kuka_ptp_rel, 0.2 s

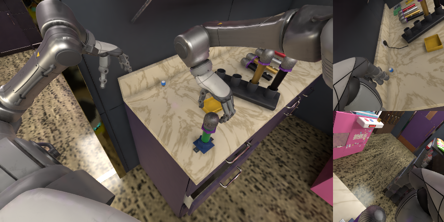R joints 111 4 -104 57 -66 106 -17, 539 112 231, 0 0 -100, -13 -99 0, 70, tips 12 8 134, 25 95 136, 6 94 135, -11 94 131. L joints 0 66 27 143 69 -98 38, 442 453 298, 0 0 -100, -100 0 0, 104, tips 9 10 133, 25 -112 135, 6 -113 135, -11 -113 131. Torso joints 842. Base. Camera 123 47 641, 58 36 -73, 52 -85 0

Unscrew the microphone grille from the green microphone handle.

R: PTP_REL {A1 -3.04, A2 -0.92, A3 -0.19, A4 -5.95, A5 5.76, A6 2.78, A7 10.88}
R: GRIP(65.4)
R: SET_thumb({thumb_x -0.3, thumb_y 0.5, thumb_z 0.0})
R: SET_index({index_x 0.0, index_y -3.6, index_z 0.0})
R: SET_middle({middle_x 0.0, middle_y -2.5, middle_z 0.0})
L: PTP_REL {A1 -0.07, A2 -0.05, A3 0.06, A4 0.01, A5 -0.01, A6 0.01, A7 -0.05}
